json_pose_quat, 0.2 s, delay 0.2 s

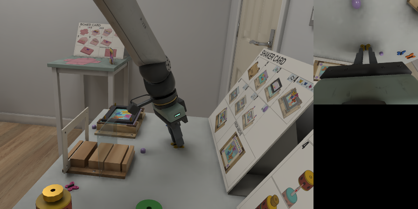R 445 -505 19, 18 -31 -93, 87 50 0, 16. Base. Camera -217 -504 342, 94 9 -32, 11 -99 5
{"arm": {"position": [0.445, -0.505, 0.019], "rotation": [0.159, 0.492, 0.851, -0.091], "gripper": 0.016}, "base": [0.000, 0.000, 0.000]}

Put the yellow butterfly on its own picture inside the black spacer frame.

{"arm": {"position": [0.445, -0.505, 0.018], "gripper": 0.000}}
